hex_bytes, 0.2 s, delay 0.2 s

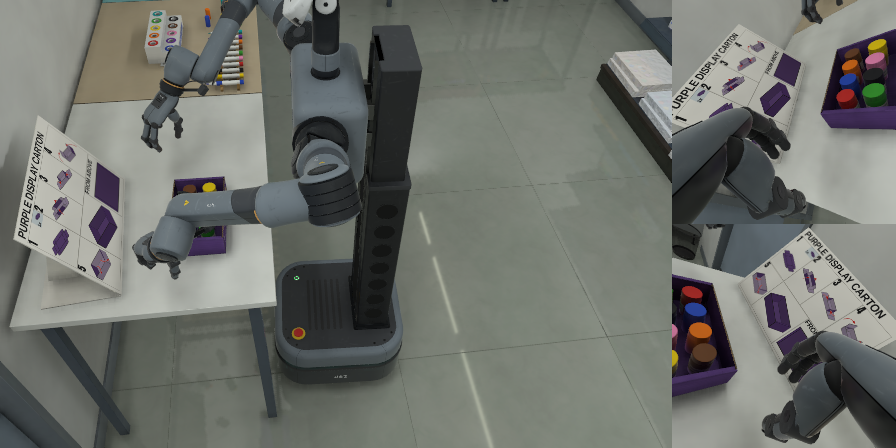R -451 1036 1187, 0 100 0, -68 0 -73, 52, tips 17 12 123, 27 81 125, 6 81 124, -13 40 67. L -373 1038 756, -1 100 1, 77 1 -63, 52, tips 16 -12 124, 27 -81 125, 6 -81 124, -13 -40 66. Base. Camera 1989, 1 76 65, 100 -2 0

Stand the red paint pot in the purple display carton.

done
